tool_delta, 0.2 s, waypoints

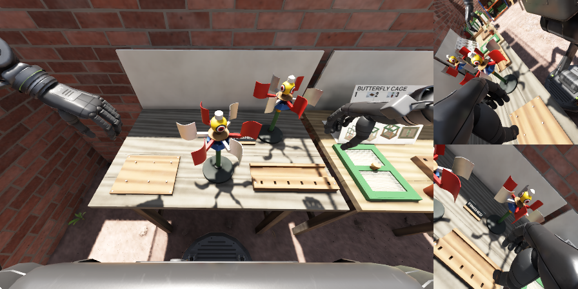R 336 295 274, 0 100 0, -16 1 99, 46, tips 15 16 124, 20 77 125, 4 77 125, -13 78 122, -28 80 109. L -325 295 285, 0 100 0, -100 0 2, 46, tips 15 -16 124, 21 -77 126, 4 -78 126, -12 -78 122, -27 -80 109. Base. Head 0 50. Camera 617, 0 77 64, 100 0 0

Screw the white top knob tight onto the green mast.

R500500500500501500499t500499500i500500500m500499500r500500500l499499500 L500500500500500501499t500500500m500499499r500500500l500500499 B500500500
